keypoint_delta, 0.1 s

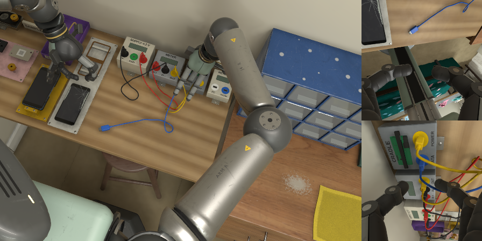R 123 1016 592, -21 96 19, -32 12 -94, 38, tips 0 -29 145, 23 98 133, 0 27 146, -23 100 132. L -202 918 486, 31 87 -38, 88 -41 -23, 26, tips 0 23 129, 23 -103 129, 0 -21 131, -23 -102 129. Base. Camera 1126, 8 92 37, 100 -9 0

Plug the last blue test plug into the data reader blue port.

R492463471512482534516500547t500500500i500503498m500500500r500504497 L501500499496502502503498500t500500500m500500500r500501501 B500500500
